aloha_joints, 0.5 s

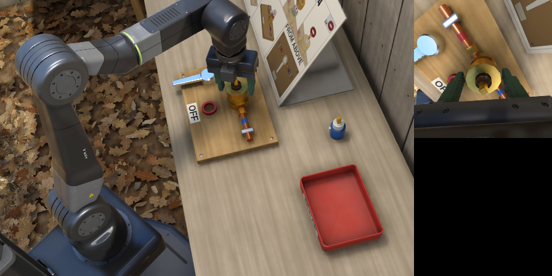R joints 6 23 76 0 81 147, 517 -114 78, 0 0 -100, 45 -89 0, 65. Torso joints 260. Base. Camera 3 -698 1090, 30 45 -84, 68 -72 -14
[0.107, 0.393, 1.332, 0.002, 1.419, 2.563, 0.59, 0.260, 0.000, 0.000, 0.000]

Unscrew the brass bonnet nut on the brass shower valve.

[0.108, 0.393, 1.333, 0.002, 1.417, 2.555, 0.41, 0.260, 0.000, 0.000, 0.000]
